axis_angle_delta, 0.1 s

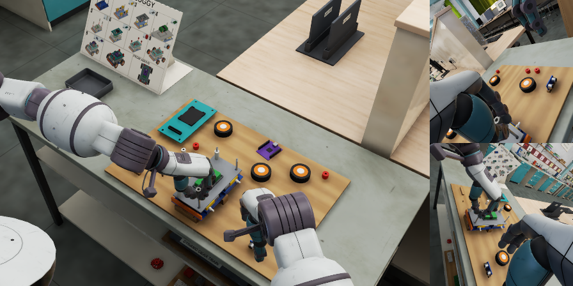R 633 -250 990, 0 0 -100, 71 70 0, 85, tips 21 6 153, 34 110 155, 9 111 155. L 694 -31 905, 13 -2 -99, -85 51 -12, 1, tips 21 -46 153, 34 -65 154, 9 -70 155. Base. Camera 111 -545 1905, 54 42 -72, 61 -79 0

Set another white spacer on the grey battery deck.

right position: 0.1 0.0 0.0; gripper: 8.4; thumb: 0.0 0.0 0.0; index: 0.0 0.1 0.0; middle: 0.0 0.0 0.0
left position: 0.1 0.1 -0.4; gripper: 0.0; thumb: 0.2 -0.6 -0.2; index: -0.1 0.3 -0.1; middle: 0.0 0.3 -0.1
base: 0.0 0.0 0.0
